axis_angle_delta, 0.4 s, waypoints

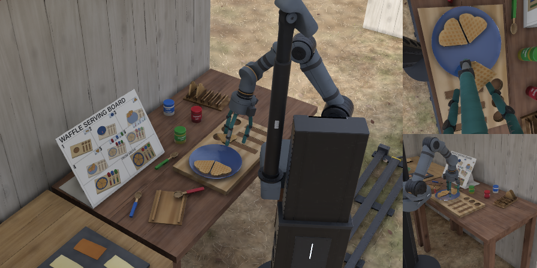R 261 306 97, -15 20 -97, -7 98 21, 83. Base. Camera -1511 322 1468, 79 5 -61, 7 -100 0

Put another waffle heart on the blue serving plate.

position: -5.1 -1.4 -2.5; rotation: -0.10 -0.27 0.96 34.4; gripper: 8.3
base: 0.0 0.0 0.0
